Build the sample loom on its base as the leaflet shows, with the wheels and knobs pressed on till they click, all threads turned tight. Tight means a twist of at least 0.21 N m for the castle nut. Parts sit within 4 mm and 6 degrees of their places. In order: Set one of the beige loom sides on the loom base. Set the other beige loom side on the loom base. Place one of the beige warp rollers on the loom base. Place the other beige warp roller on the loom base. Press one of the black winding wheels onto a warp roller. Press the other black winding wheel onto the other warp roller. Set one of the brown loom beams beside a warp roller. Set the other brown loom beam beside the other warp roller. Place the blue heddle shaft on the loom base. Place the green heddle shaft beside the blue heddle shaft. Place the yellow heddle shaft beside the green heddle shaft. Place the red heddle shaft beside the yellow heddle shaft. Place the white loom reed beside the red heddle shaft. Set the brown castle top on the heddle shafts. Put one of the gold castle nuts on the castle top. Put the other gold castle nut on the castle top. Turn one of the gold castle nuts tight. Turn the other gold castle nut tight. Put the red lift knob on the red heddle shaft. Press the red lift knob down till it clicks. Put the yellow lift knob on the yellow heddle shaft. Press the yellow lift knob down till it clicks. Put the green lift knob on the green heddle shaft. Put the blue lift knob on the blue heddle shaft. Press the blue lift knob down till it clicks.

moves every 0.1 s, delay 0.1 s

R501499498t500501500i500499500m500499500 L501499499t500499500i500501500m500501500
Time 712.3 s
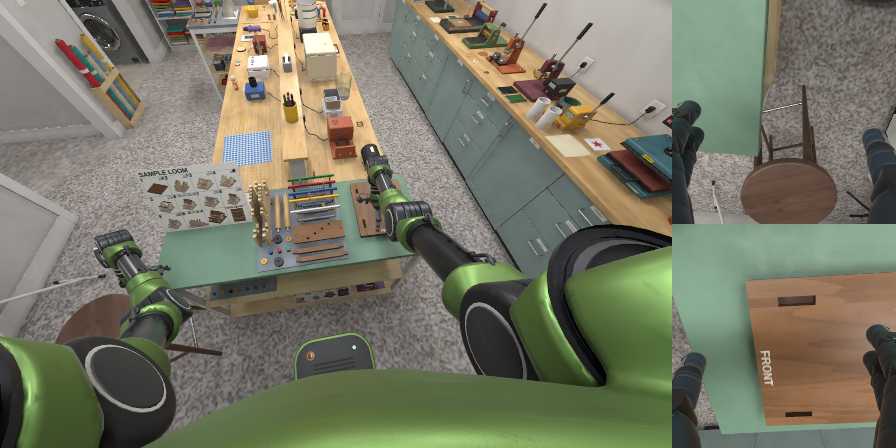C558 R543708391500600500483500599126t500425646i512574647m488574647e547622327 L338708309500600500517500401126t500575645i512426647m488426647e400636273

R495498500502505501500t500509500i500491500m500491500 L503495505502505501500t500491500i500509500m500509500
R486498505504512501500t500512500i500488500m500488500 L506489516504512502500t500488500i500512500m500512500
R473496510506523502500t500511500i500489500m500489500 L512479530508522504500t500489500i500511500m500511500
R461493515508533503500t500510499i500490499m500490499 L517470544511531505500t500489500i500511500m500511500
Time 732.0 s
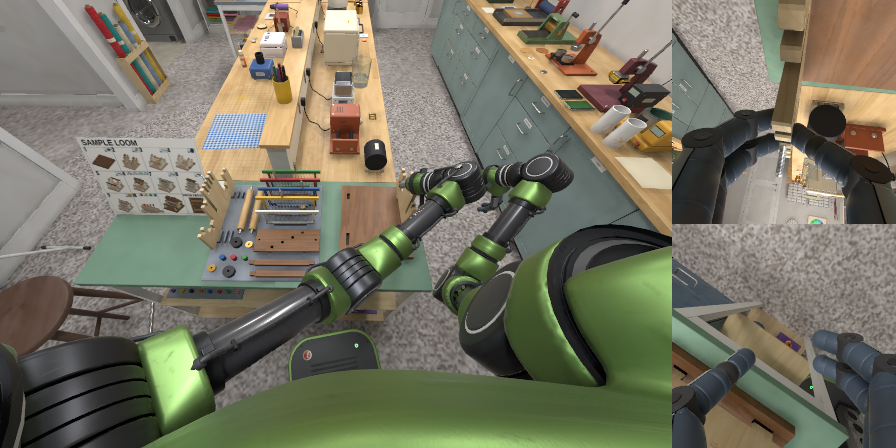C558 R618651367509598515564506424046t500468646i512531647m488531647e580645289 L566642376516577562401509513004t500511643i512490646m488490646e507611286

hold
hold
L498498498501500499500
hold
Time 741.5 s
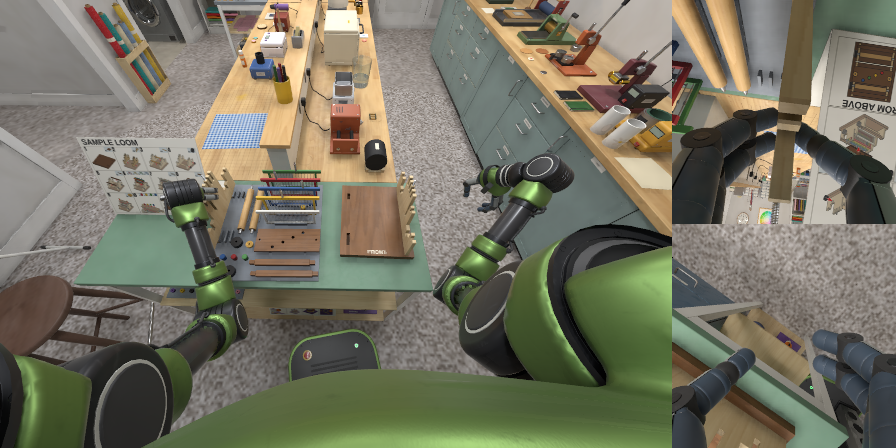C558 R618651368509598515564506424046t500468646i512531647m488531647e580645290 L387657379504577564400505501008t500513646i512489647m488488647e431649270

hold
Lt500470482
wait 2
L499486498
L499473498
L499459499
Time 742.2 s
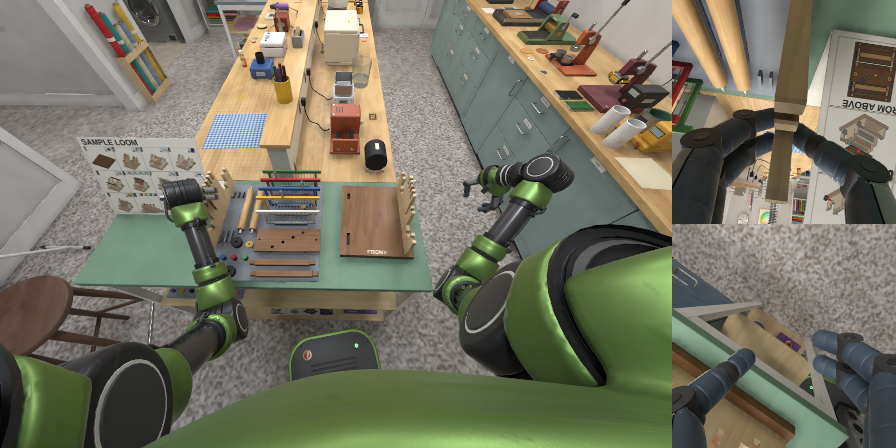C558 R618651368509598515564506424046t500468646i512531647m488531647e581645289 L387656379505577564400505501005t500511645i512489646m488488647e431649270

L500453499
L502450499
L509451500500499500500
L527454504499499499500
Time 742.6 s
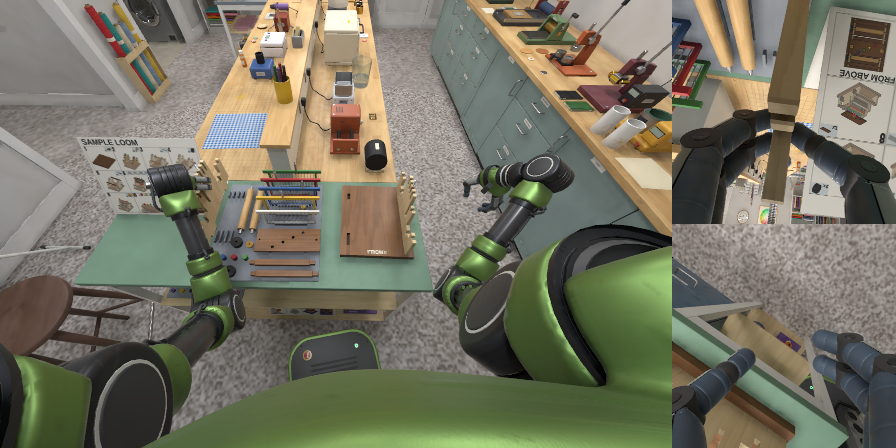C558 R618651368509598515564506424046t500468646i512531647m488531647e581645289 L388642379504577564400505500005t500511645i512489646m488488647e429647275

L547459509
L566463513
L578467514500500498500
L585469514501501498500
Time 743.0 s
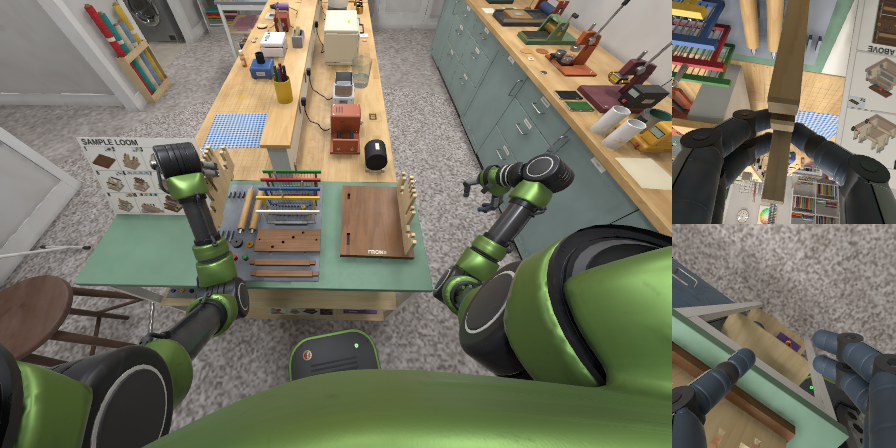C558 R618651367509598515564506424046t500468646i512531647m488531647e581645289 L401630382504577564400506499005t500511645i512489646m488488647e432643282

L587472514502501497500
L588474512503502497500
L588477511504502497500
L589480508505502497500
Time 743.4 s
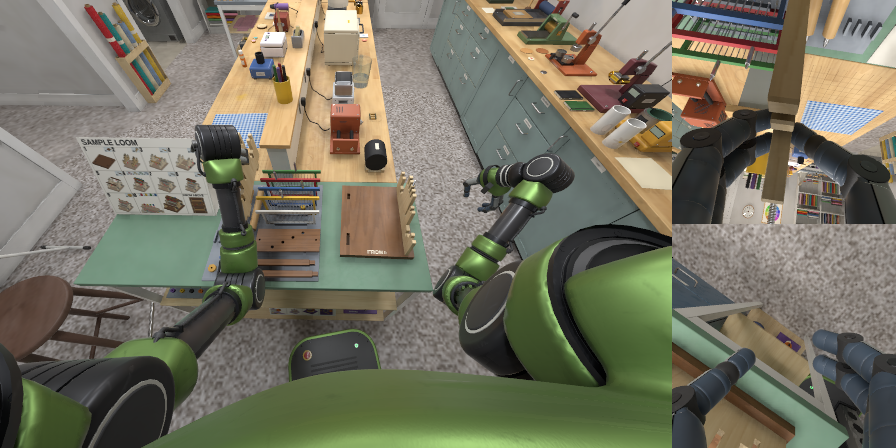C558 R618651367509598515564506424046t500468646i512531647m488531647e580645289 L428622386507576565400508500005t500511645i512489646m488488647e441640289

L590484505505502497500
L591492499
L591500494500501499500
L589512488497500500500
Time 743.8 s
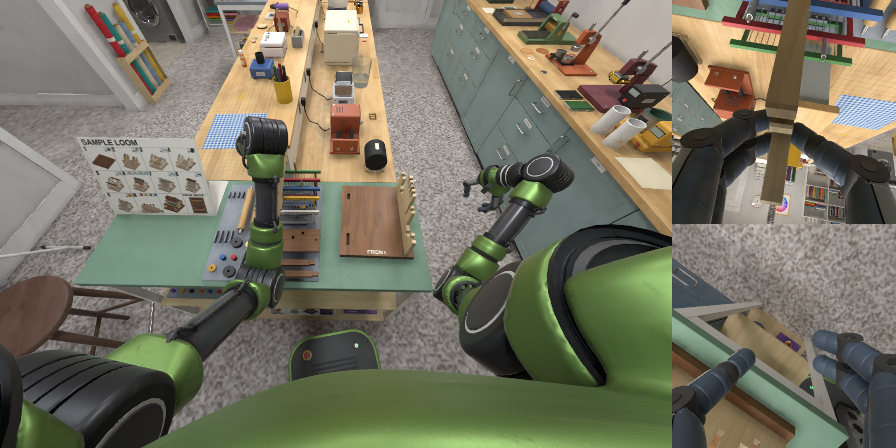C558 R618651367509598515564506424046t500468646i512531647m488531647e580645289 L455618388509573568401511502005t500511644i512489646m488488647e454638291

L586521483496499501500t500471483i500525487
L583531479495500502500t500472483i500526485m500528485
L581538477495501502500
L578544476496503502500t500474485i500529483
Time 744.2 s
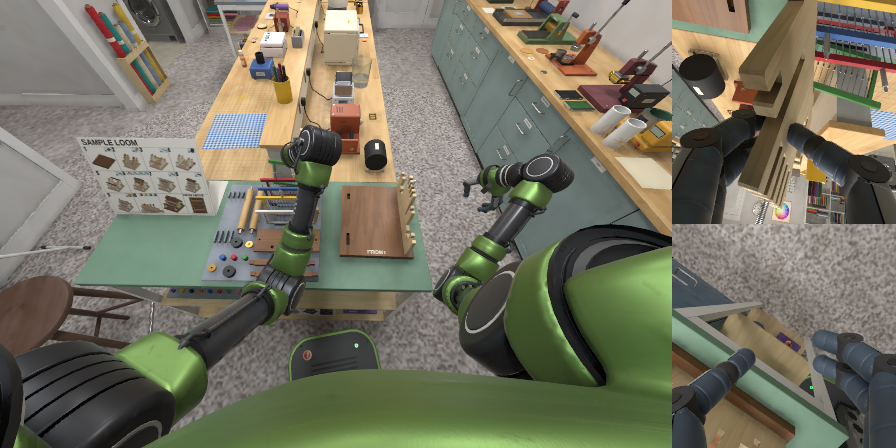C558 R618651367509598515564506424046t500468646i512531647m488531647e580645289 L482624384508575565400509501005t500510644i512487647m488488647e466637288

L573547477498504502500i500527486
L565549478499505502500
L555549481501505502500
L539545486501504501500
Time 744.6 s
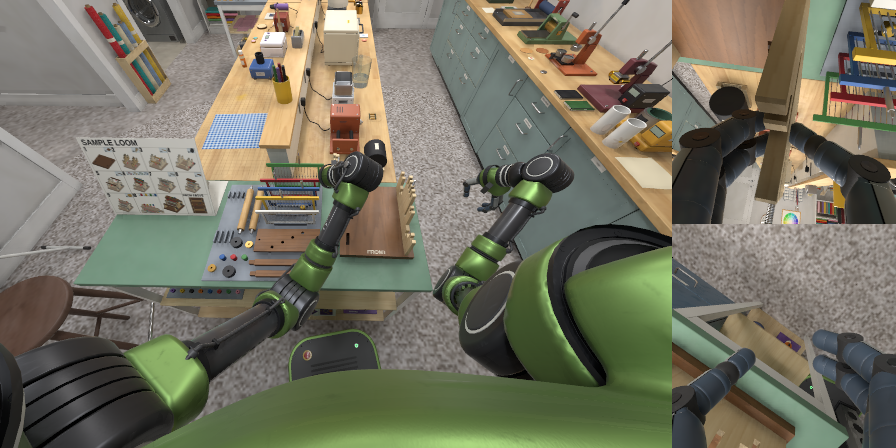C558 R618651367509598515564506424046t500468646i512531647m488531647e580645289 L504639378508577563400506505005t500511644i512488646m488488647e474639281

L523539490501503501500
L511526494
hold
hold
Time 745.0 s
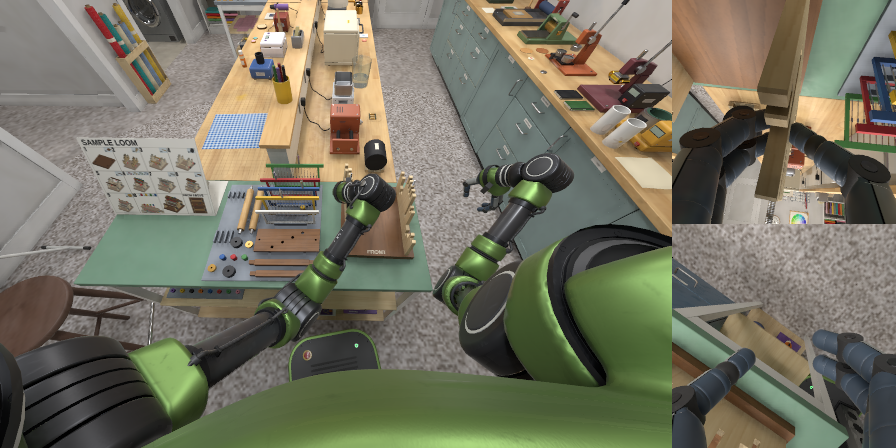C558 R618651368509598515564506424046t500468646i512531647m488531647e580645289 L512650375508577564400505507005t500511644i512488646m488488647e475641276

hold
hold
hold
hold
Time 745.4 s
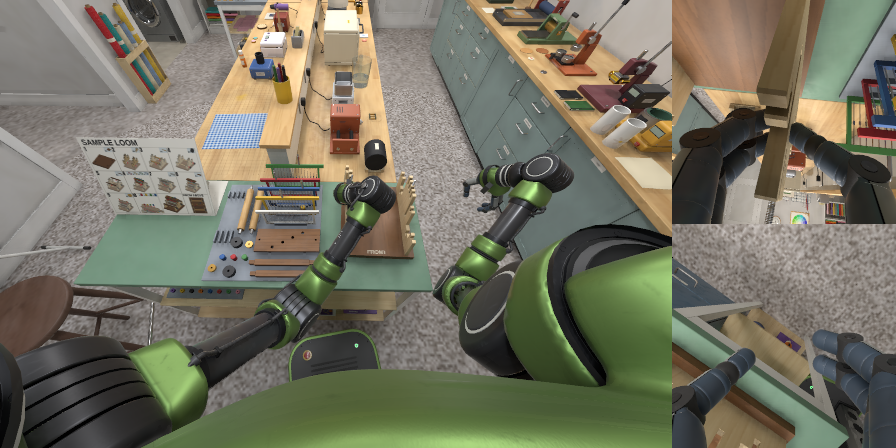C558 R618651368509598515564506424046t500468646i512531647m488531647e580645289 L512652375509577563400505508005t500511644i512488646m488488647e475641276

hold
L498499499501500500500
Li500527485
hold
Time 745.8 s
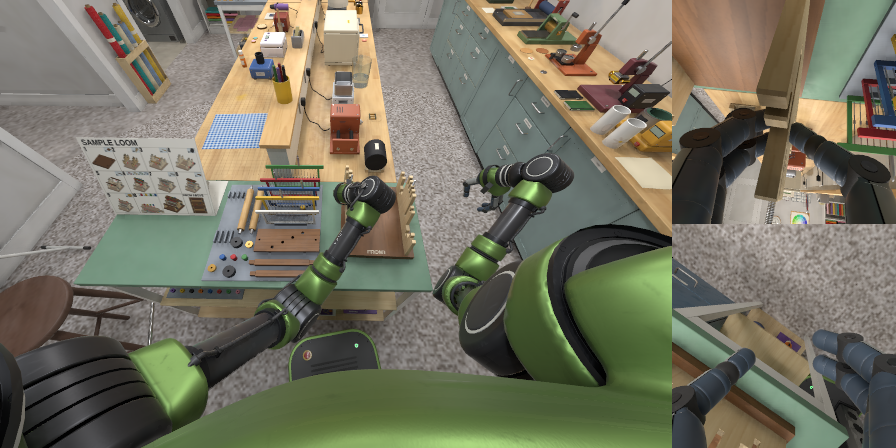C558 R618651368509598515564506424046t500468646i512531647m488531647e580645289 L512652375509577564400505508005t500511644i512488646m488488647e475641276

L499498498
hold
hold
hold
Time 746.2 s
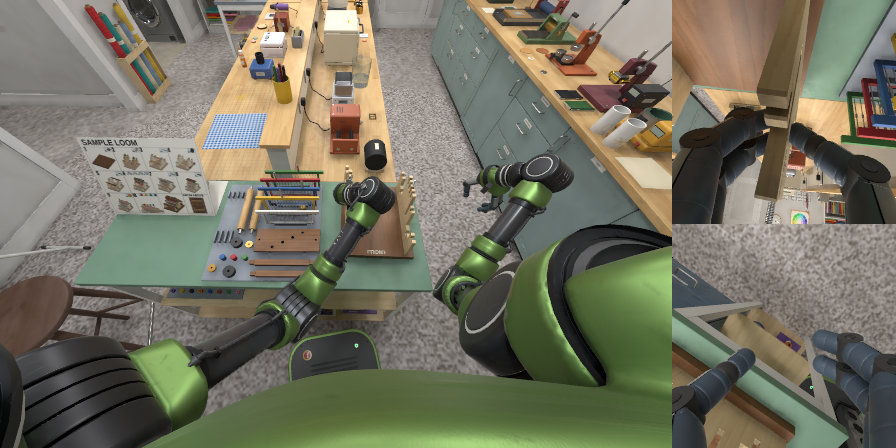C558 R618651368509598515564506424046t500468646i512531647m488531647e580645289 L512652375509576564400505508005t500511644i512488646m488488647e475642275

hold
hold
hold
hold
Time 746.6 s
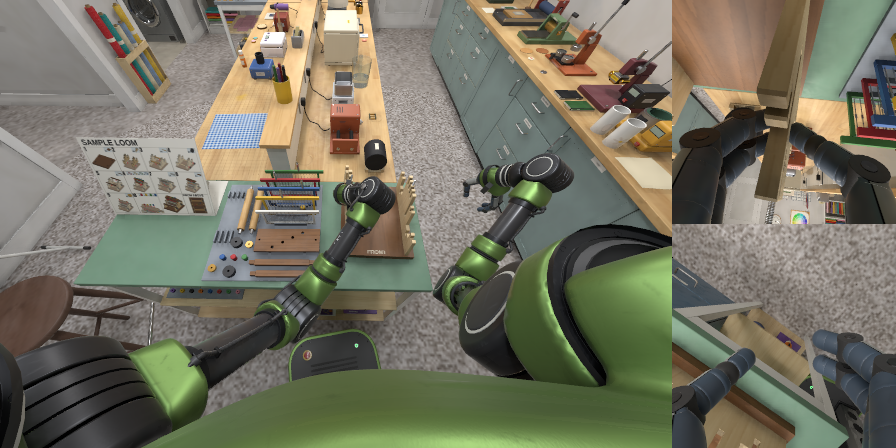C558 R618651368509598515564506424046t500468646i512531647m488531647e580645289 L512652375509576564400505508005t500511644i512488646m488488647e475642275

L499498499499502498500
L499497499498503497500
L499497499497505495500
L498497499497505495500
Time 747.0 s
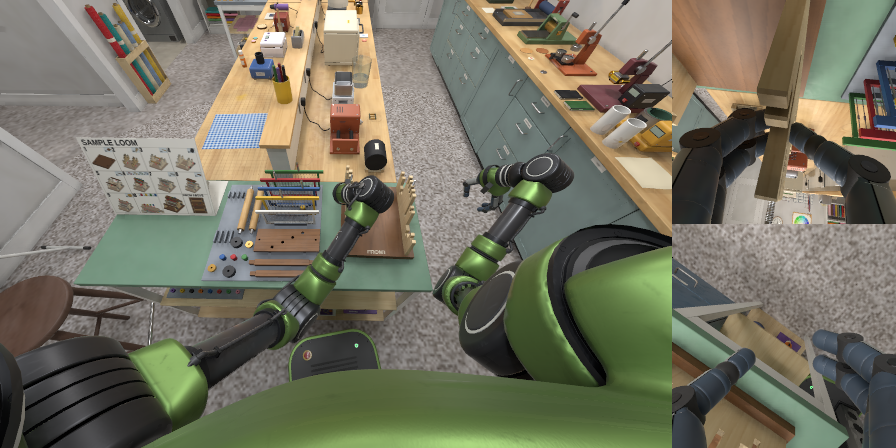C558 R618651368509598515564506424046t500468646i512531647m488531647e580645289 L512652375511577563401507510005t500511644i512488646m488488647e475642276

L498497499498504496500
L498498499t500474486i500528484m500528485
hold
hold
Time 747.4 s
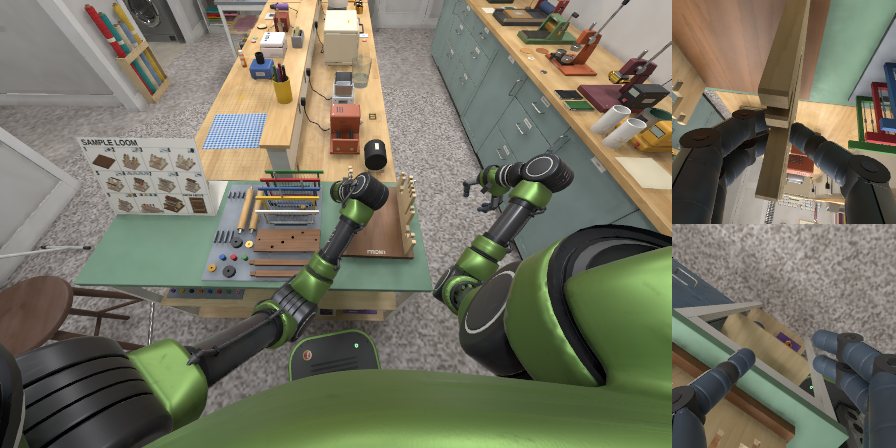C558 R618651368509598515564506424046t500468646i512531647m488531647e580645289 L512651375517578560401511513005t500511644i512488646m488489647e473642276

hold
L500499499499500499500
L499500499499501498500
L499502500
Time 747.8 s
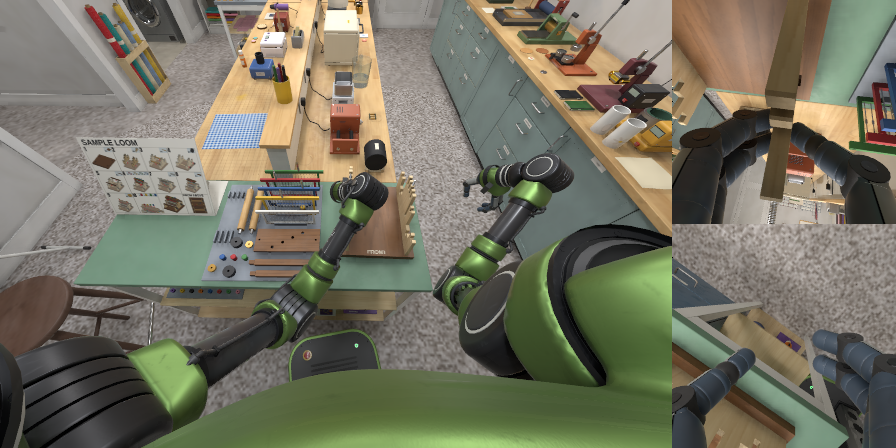C558 R618651368509598515564506424046t500468646i512531647m488531647e580645289 L512651375517578560402511513005t500511645i512489646m488489647e473642276

L499505499
L499506499
L499507498
hold
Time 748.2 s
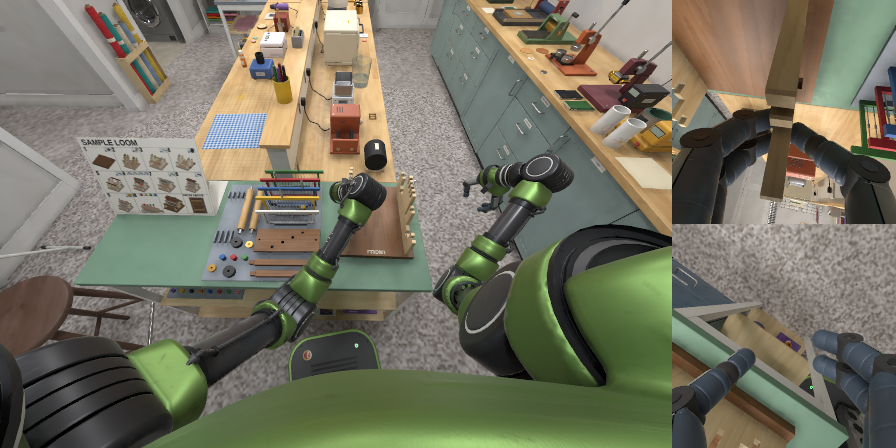C558 R618651368509598515564506424046t500468646i512531647m488531647e580645289 L512653376519578560402513514005t500511645i512489646m488489647e473642276

hold
hold
L499498499
L499493498
hold
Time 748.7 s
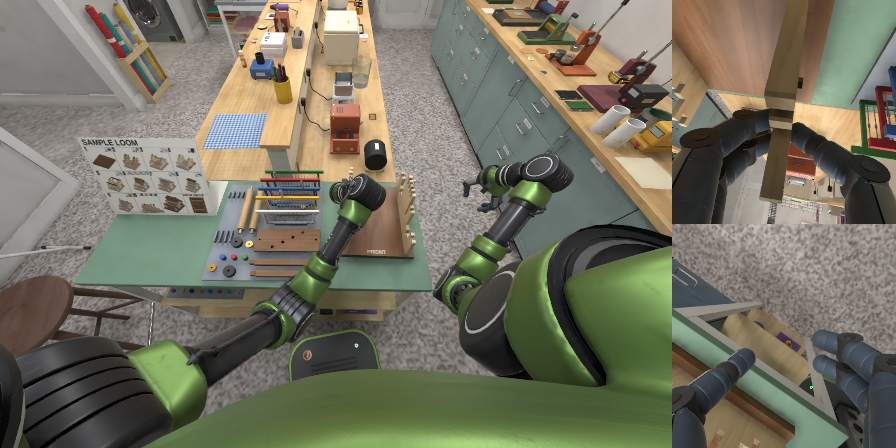C558 R618651368509598515564506424046t500468646i512531647m488531647e580645290 L512653376519578560402513514005t500511645i512489646m488489647e473643276

L499493498
hold
hold
hold
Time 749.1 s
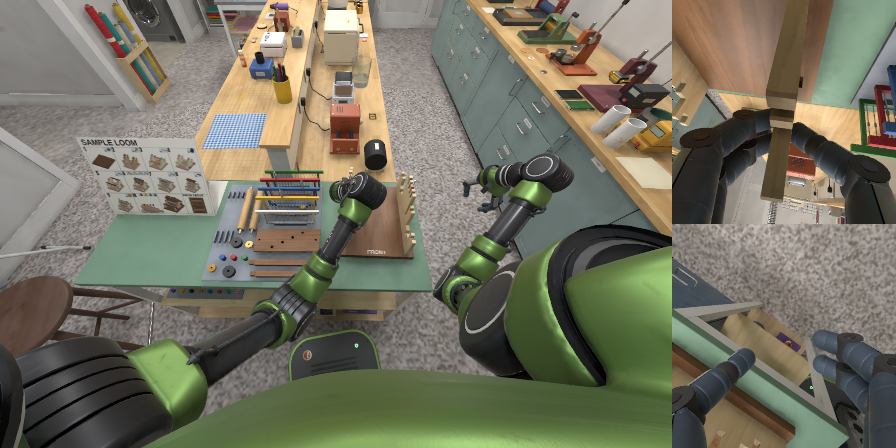C558 R618651367509598515564506424046t500468646i512531647m488531647e580645289 L512652375519578559402513514005t500511645i512489646m488489647e473642276

L499498499
L499498499500499501500
L500498499501497502500
L501498498501495504500
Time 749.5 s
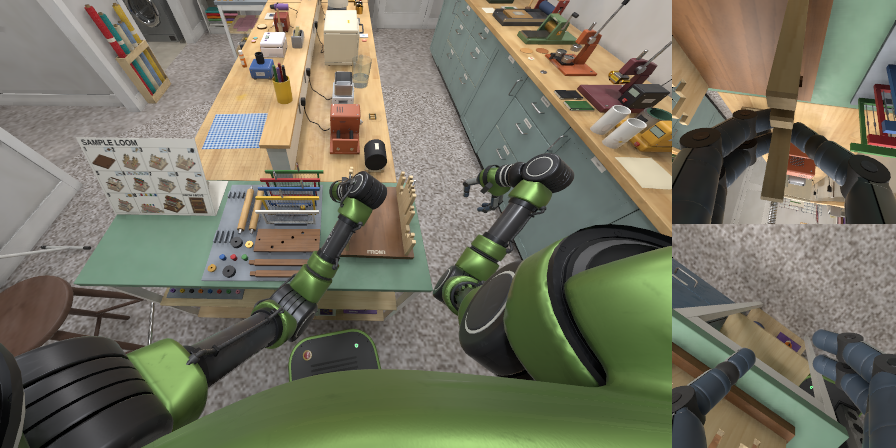C558 R618651368509598515564506424046t500468646i512531647m488531647e580645289 L512651375518578559402512514005t500511645i512489646m488489647e473642276

L501501498501496504500
L501503498
L499506499
L499506499
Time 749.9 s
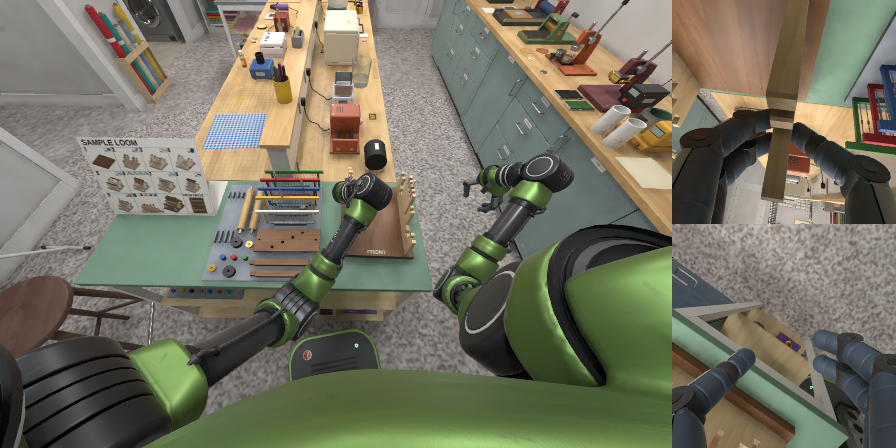C558 R618651368509598515564506424046t500468646i512531647m488531647e580645289 L513652375513578561401509510005t500511645i512489646m488489647e474641277

L498505499
hold
L499503499500500500500
hold
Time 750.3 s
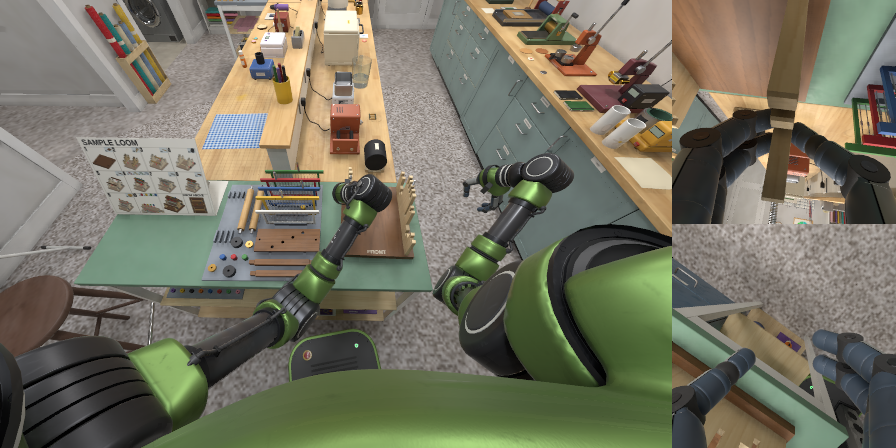C558 R618651368509598515564506424046t500468646i512531647m488531647e580645290 L513653376513578561401508510005t500511645i512489646m488489647e474642276

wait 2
L499497499
L499492499
L499491499
hold
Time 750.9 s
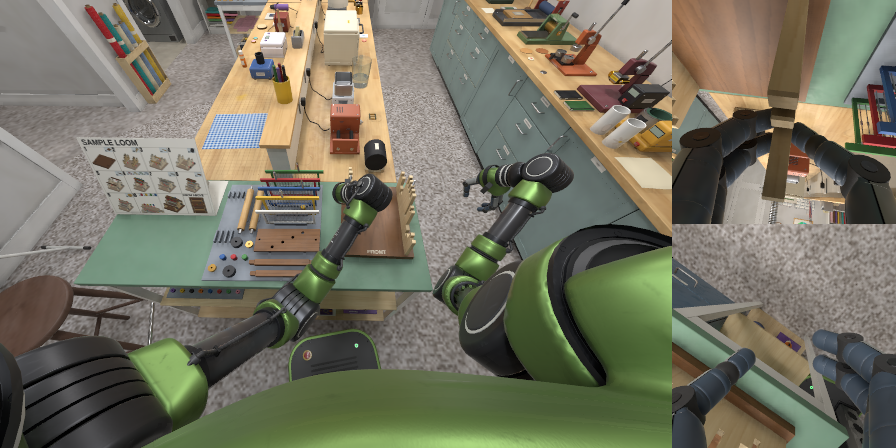C558 R618651368509598515564506424046t500468646i512531647m488531647e580645290 L513652376513578561401508510005t500512645i512489646m488489647e475641276

hold
hold
hold
hold
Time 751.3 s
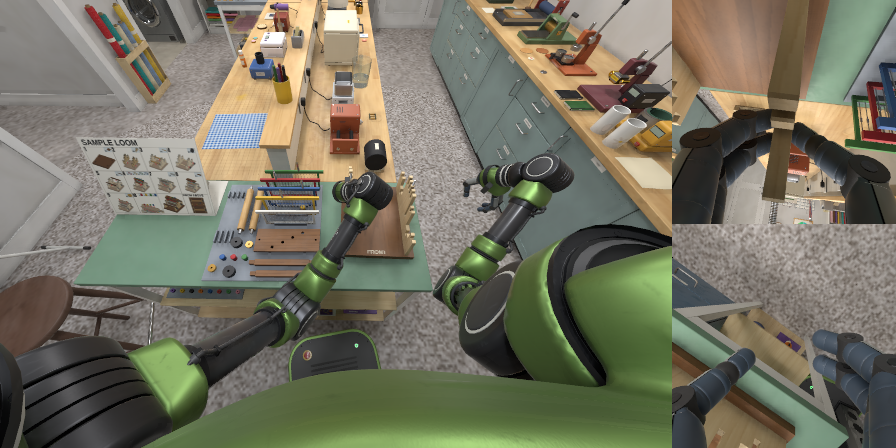C558 R618651368509598515564506424046t500468646i512531647m488531647e580645289 L513651375513578561401508510005t500512645i512489646m488489647e475641277

L499500499
L500501500500499501500
L500503499
L500505499
L499506498
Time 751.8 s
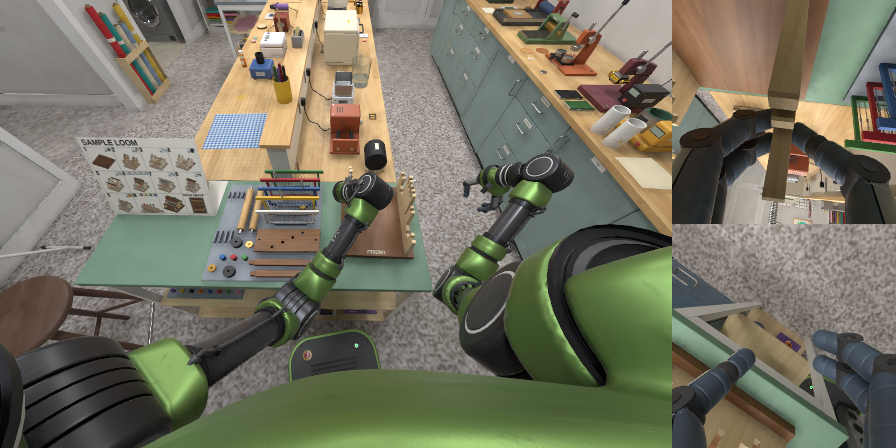C558 R618651368509598515564506424046t500468646i512531647m488531647e580645289 L513652376512578561401508510005t500512645i512489646m488489647e475641277

L499507498
hold
hold
L499501500
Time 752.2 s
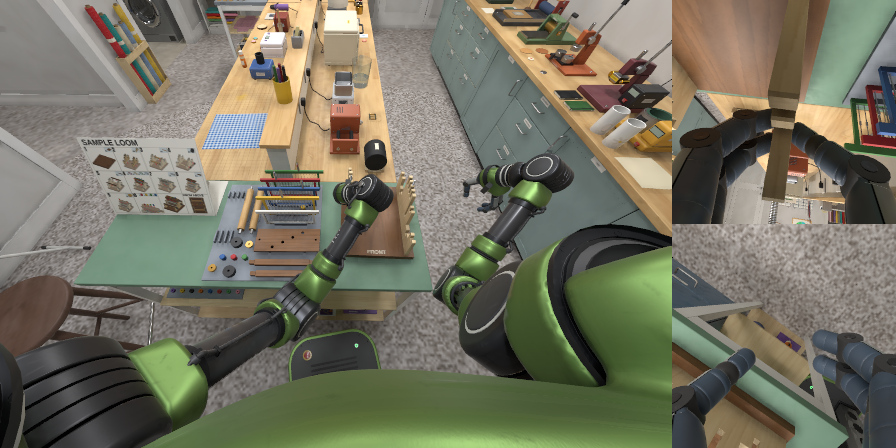C558 R618651368509598515564506424046t500468646i512531647m488531647e580645290 L513654376511578561401507509005t500512645i512489646m488489647e475641277

hold
hold
hold
L499503498
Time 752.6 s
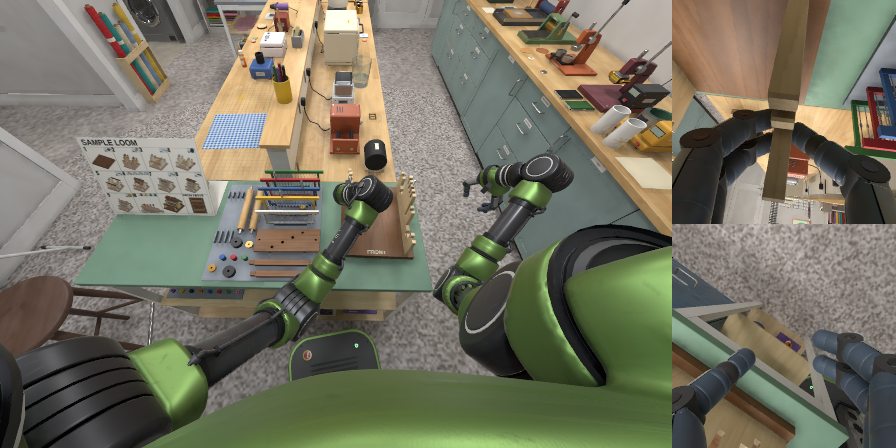C558 R618651368509598515564506424046t500468646i512531647m488531647e580645289 L513654376511578561401507509005t500512645i512489646m488489647e475641276

L499508498
L499508499
hold
hold
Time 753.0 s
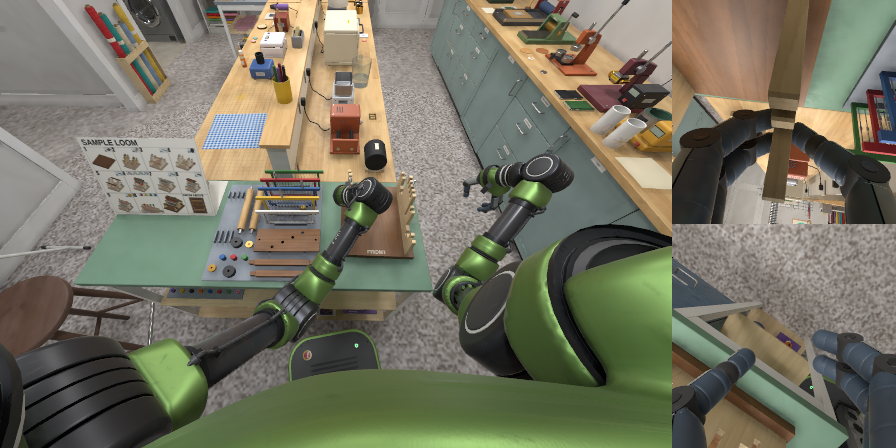C558 R618651368509598515564506424046t500468646i512531647m488531647e580645289 L513656376511578561401507509005t500512645i512489646m488489647e474642276

hold
L499500499
hold
Lt500479490i500521489m500521490
Lt500493497i500508497m500508497
L499500500t500501500i500499500m500499500
Lt500502500i500498500m500498500
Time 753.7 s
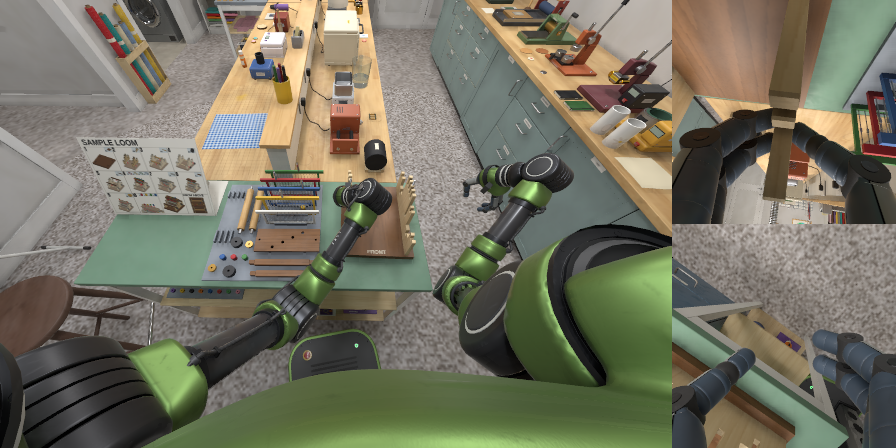C558 R618651368509598515564506424046t500468646i512531647m488531647e580645290 L513657376511578561401507509006t500512645i512489646m488489647e474642276

Lt500502500i500497500m500497500
Lt500503500i500496500m500496500
Lt500506500i500494500m500494500
L499499498t500505500i500496500
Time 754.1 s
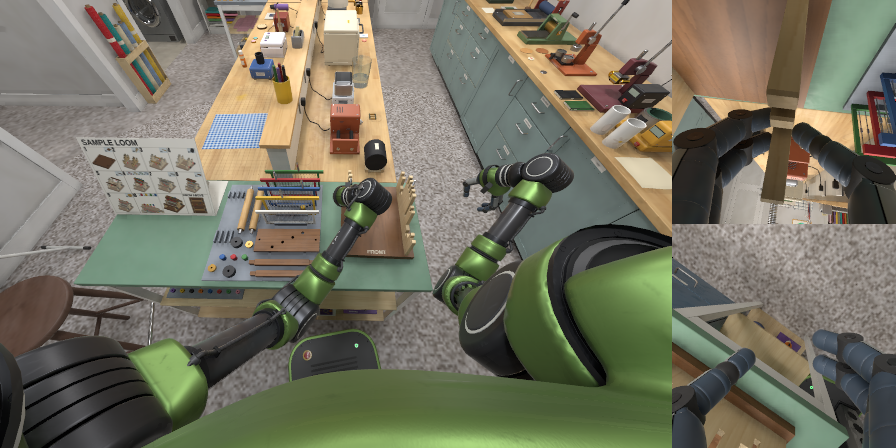C558 R618651368509598515564506424046t500468646i512531647m488531647e580645289 L513657376511578561401507509014t500516645i512485646m488485647e474642276

hold
hold
hold
hold
L499487499
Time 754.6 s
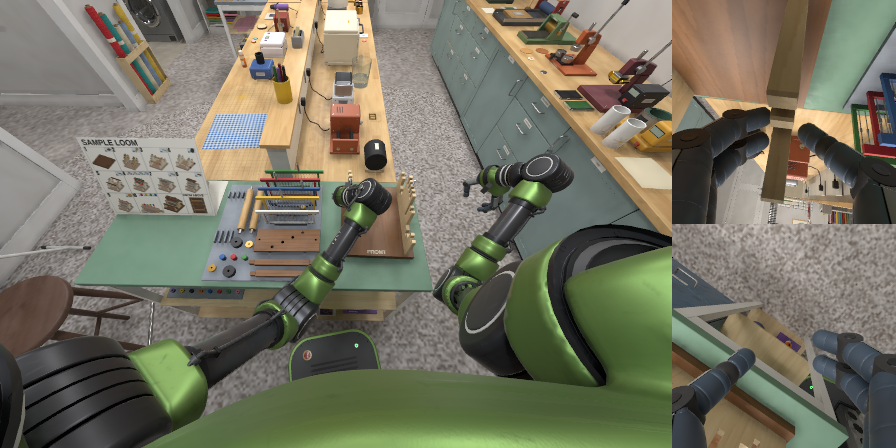C558 R618651368509598515564506424046t500468646i512531647m488531647e580645289 L513657376511578561401507509022t500520645i512482646m488481647e474642276

L499473499t500504500i500495500m500496499
L499460499t500506500i500493500m500494499
L497454499i500494501
L485451503497503499500m500497500
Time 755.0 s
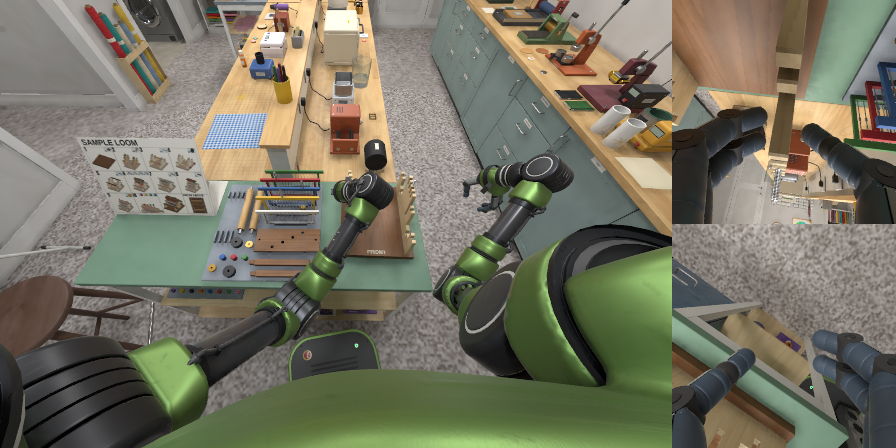C558 R618651368509598515564506424046t500468646i512531647m488531647e580645289 L513651376511578561401507509028t500523645i512478646m488478646e475641277

L468452507493506498500
L445465513489507499500t500501500i500499500
L428481518487507501500
L416497519485504502500
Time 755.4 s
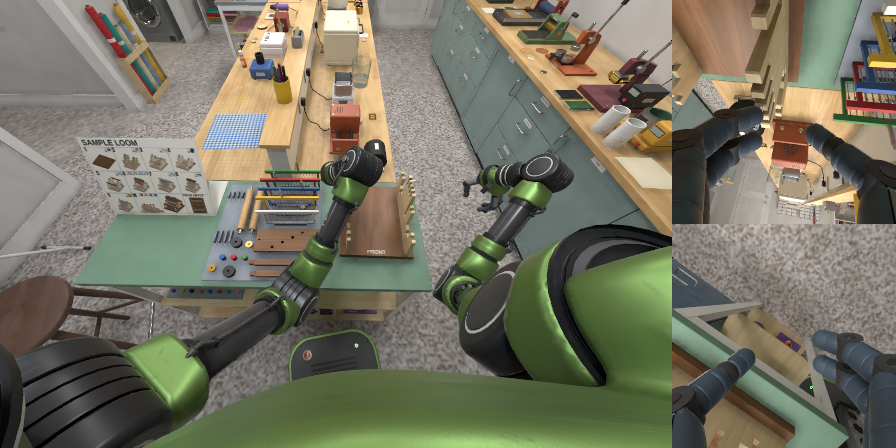C558 R618651368508598515564506424046t500468646i512531647m488531647e580645290 L503637378515582555401509514034t500526645i512475647m488475646e474637283

L411507519485502503500
L410512516485500503500
L410516513485498502500
L409518510484497502500
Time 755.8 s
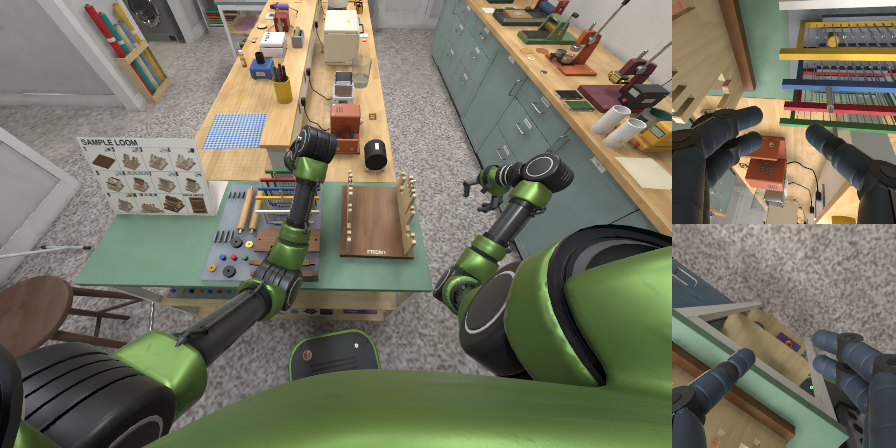C558 R618651367509598515564506424046t500468646i512531647m488531647e580645289 L477639384514590540402509515035t500527645i512474647m488475646e464636291

L408520507484496501500
L408521505484495500500
L409523503485495500500
L411527500485495500500
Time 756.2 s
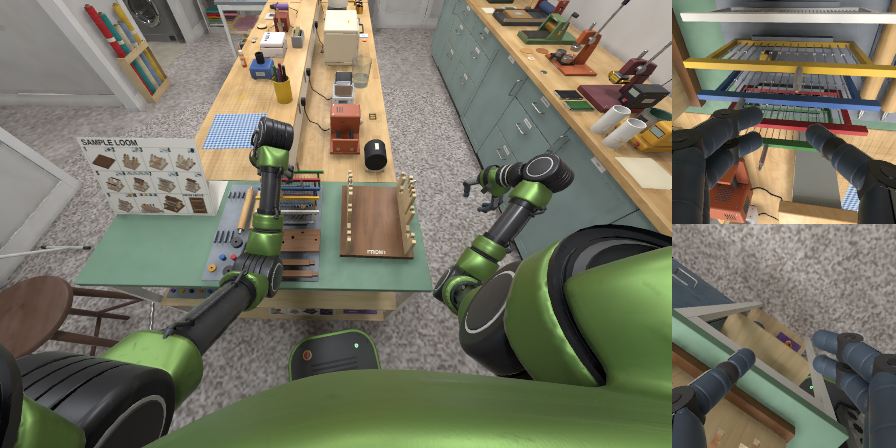C558 R618651367509598515564506424046t500468646i512531647m488531647e580645289 L453644386513596527401510510035t500527645i512474647m488475646e453634296

L413532498486496501500
L416539497487497501500
L422547496489497501500
L435555496490498501500
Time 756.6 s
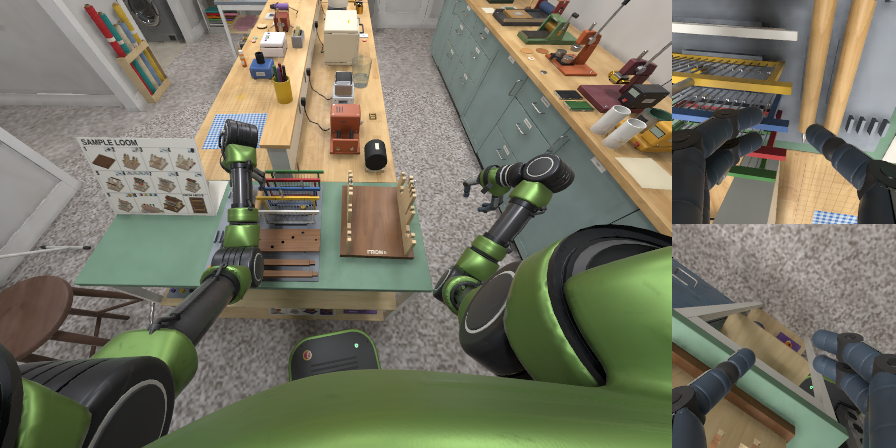C558 R618651367509598515564506424046t500468646i512531647m488531647e580645289 L426654386512599512401511504035t500527645i512474647m488475646e441631300

L450559496492498501500
L468555496494499501500
L482546497496499501500
L492531497
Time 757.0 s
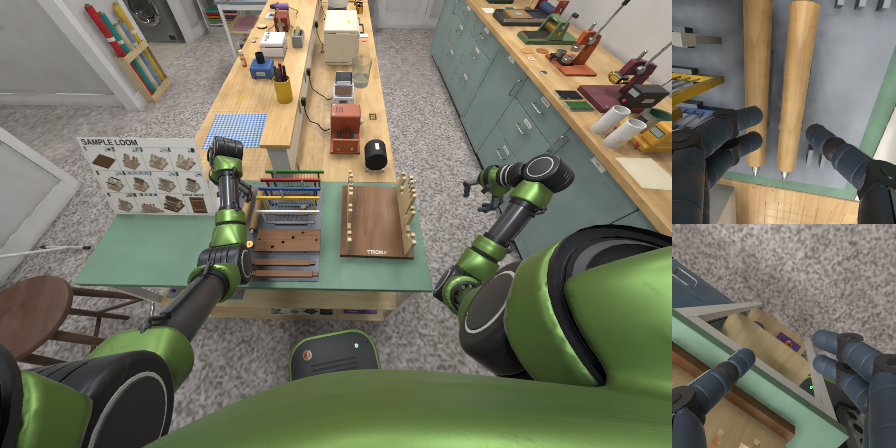C558 R618651367509598515564506424046t500468646i512531647m488531647e581645289 L408673385511599501401511501035t500527645i512474647m488475646e434630300

hold
hold
hold
L499500499
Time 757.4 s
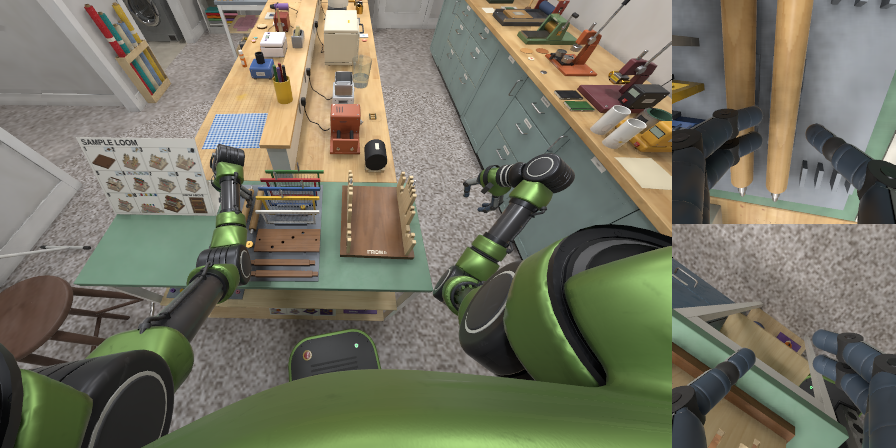C558 R618651367509598515564506424046t500468646i512531647m488531647e580645289 L407679385510599500401510500035t500527645i512474647m488475646e433631300

hold
L499500499
L499507500
L499515500
L500522500
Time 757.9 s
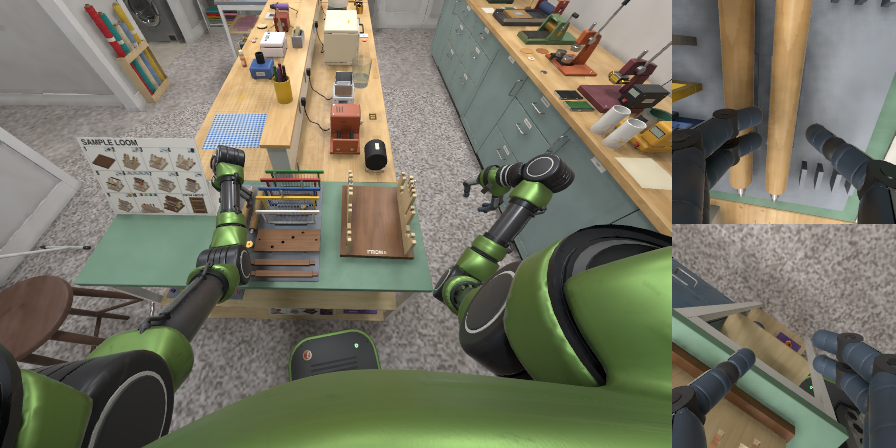C558 R618651367509598515564506424046t500468646i512531647m488531647e580645289 L407680385510599500401510500035t500527645i512474647m488475646e433631300

L500523500
L500517499
hold
hold
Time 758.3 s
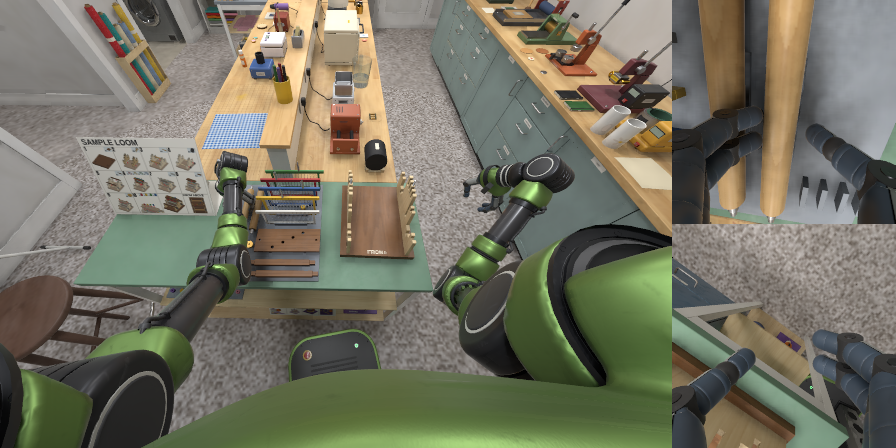C558 R618651367509598515564506424046t500468646i512531647m488531647e580645289 L407686385510599500401510500035t500527645i512474647m488475646e433631300

Lt500496500i500505500m500503500
Lt500495500m500504500
Li500505500m500501500
Lt500495500i500500499m500499500
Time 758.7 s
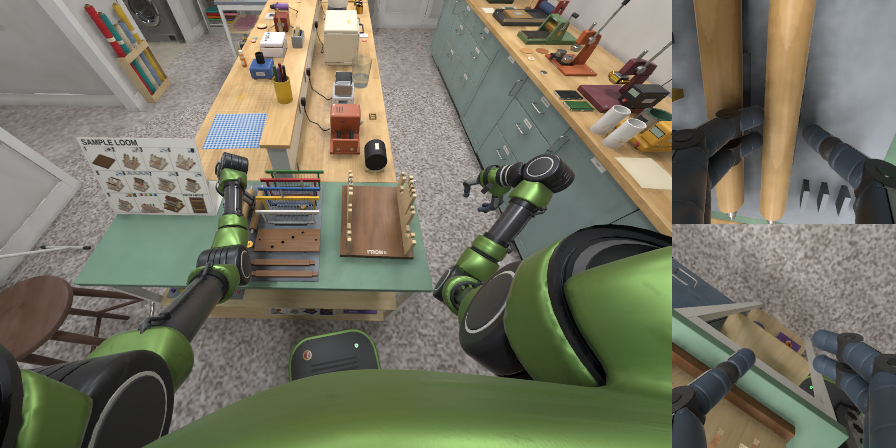C558 R618651367509598515564506424046t500468646i512531647m488531647e580645289 L407687385510599500401510500030t500523645i512477647m488476646e433631300

Lt500495500
hold
Lt500495500
Lt500499500
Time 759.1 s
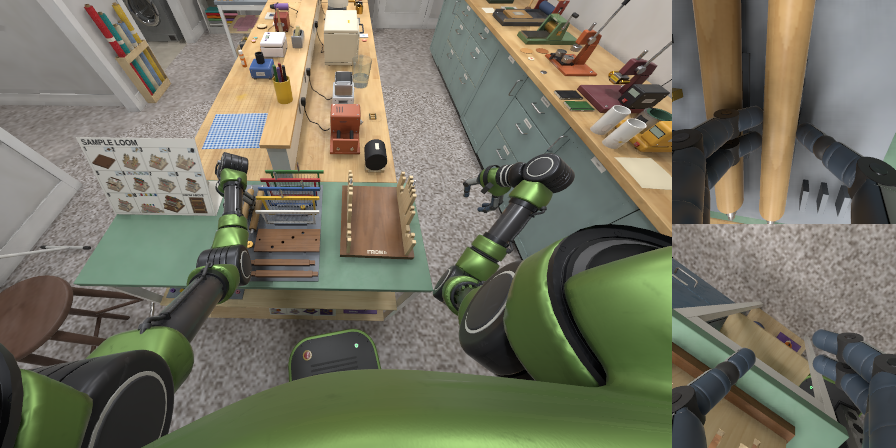C558 R618651367509598515564506424046t500468646i512531647m488531647e580645289 L407687385510599500401510500026t500519645i512475646m488475646e433631300

Lt500489495i500510497m500510497
Lt500478488i500520493m500520493
Lt500470482i500527490m500526490
Lt500472484
Lm500526490
